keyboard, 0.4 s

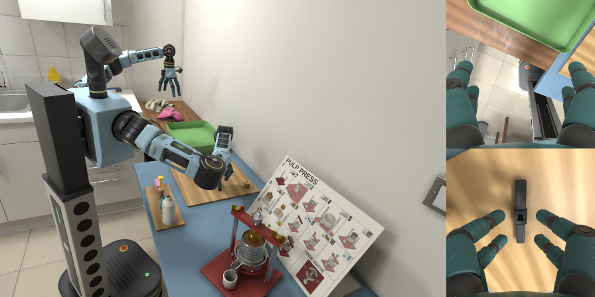R 48 647 1006, 0 100 0, -100 -1 -8, 36, tips 19 -26 131, 19 26 131, -19 26 131, -19 -26 131. L -274 376 1425, 0 100 0, 75 0 -66, 112, tips 19 66 131, 19 -66 131, -19 -66 131, -19 66 131. Base. Camera 1508, 4 45 89, 100 -10 0

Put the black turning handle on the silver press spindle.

R> f29 x12 thumb 0 7 0 index 0 -6 0 middle 0 -8 0 ring 0 8 0
